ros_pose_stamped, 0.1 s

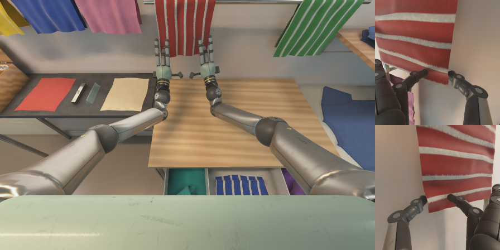R 829 -73 1046, 86 24 45, -47 1 88, 40, tips 0 -30 145, 23 102 129, 0 28 147, -23 102 129. L 818 113 1036, 91 -4 41, 41 0 -91, 39, tips 0 29 145, 23 -103 129, 0 -27 146, -23 -103 129. Base. Head 0 57. Camera 126 0 1451, 54 0 -84, 0 -100 0
right_pose: {position: {x: 0.8291, y: -0.0734, z: 1.0462}, orientation: {x: 0.288, y: 0.437, z: 0.643, w: 0.560}}
right_gripper: {position: 0.0402}
right_thumb: {thumb_x: 0.0000, thumb_y: -0.0301, thumb_z: 0.1453}
right_index: {index_x: 0.0230, index_y: 0.1025, index_z: 0.1291}
right_middle: {middle_x: 0.0000, middle_y: 0.0278, middle_z: 0.1467}
right_ring: {ring_x: -0.0230, ring_y: 0.1023, ring_z: 0.1295}
left_pose: {position: {x: 0.8181, y: 0.1132, z: 1.0360}, orientation: {x: -0.373, y: 0.395, z: -0.602, w: 0.586}}
left_gripper: {position: 0.0387}
left_thumb: {thumb_x: 0.0000, thumb_y: 0.0294, thumb_z: 0.1446}
left_index: {index_x: 0.0230, index_y: -0.1033, index_z: 0.1285}
left_middle: {middle_x: 0.0000, middle_y: -0.0270, middle_z: 0.1463}
left_ring: {ring_x: -0.0230, ring_y: -0.1032, ring_z: 0.1286}
base: {forward: 0.0000, left: 0.0000, turn_left: 0.000}
head: {pan: 0.001, tilt: 1.002}

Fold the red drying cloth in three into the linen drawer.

right_pose: {position: {x: 0.8284, y: -0.0735, z: 1.0488}, orientation: {x: 0.288, y: 0.437, z: 0.643, w: 0.560}}
right_gripper: {position: 0.0382}
right_thumb: {thumb_x: 0.0000, thumb_y: -0.0290, thumb_z: 0.1454}
right_index: {index_x: 0.0230, index_y: 0.1036, index_z: 0.1290}
right_middle: {middle_x: 0.0000, middle_y: 0.0270, middle_z: 0.1468}
right_ring: {ring_x: -0.0230, ring_y: 0.1018, ring_z: 0.1300}
left_pose: {position: {x: 0.8175, y: 0.1132, z: 1.0387}, orientation: {x: -0.373, y: 0.395, z: -0.602, w: 0.586}}
left_gripper: {position: 0.0396}
left_thumb: {thumb_x: 0.0000, thumb_y: 0.0294, thumb_z: 0.1456}
left_index: {index_x: 0.0230, index_y: -0.1023, index_z: 0.1300}
left_middle: {middle_x: 0.0000, middle_y: -0.0280, middle_z: 0.1462}
left_ring: {ring_x: -0.0230, ring_y: -0.1023, ring_z: 0.1286}
base: {forward: -0.0002, left: -0.0001, turn_left: 0.000}
head: {pan: 0.001, tilt: 1.000}
